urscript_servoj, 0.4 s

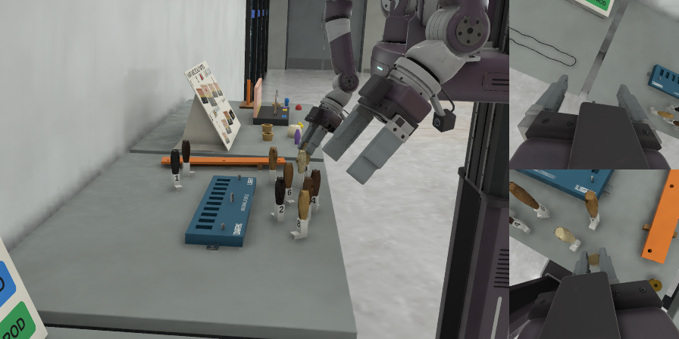R joints 56 48 56 95 -69 -39 -30, 282 -280 93, 47 36 -80, 61 -80 -1, 22. L joints 78 29 20 128 -67 -37 5, 250 485 278, 60 15 -78, 26 -97 1, 94. Torso joints 883. Base. Camera 327 1191 474, 7 -95 -29, -100 -8 3
servoj([0.9770, 0.8357, 0.9806, 1.6548, -1.2118, -0.6863, -0.5214]) # right
rq_move(196) # right
servoj([1.3644, 0.5100, 0.3510, 2.2323, -1.1766, -0.6488, 0.0917]) # left
rq_move(0) # left
set_torso([0.883])
set_base([0.000, 0.000, 0.0000])

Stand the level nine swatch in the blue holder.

servoj([0.8815, 0.5002, 1.0405, 1.9355, -0.9368, -0.7805, -0.4586]) # right
rq_move(222) # right
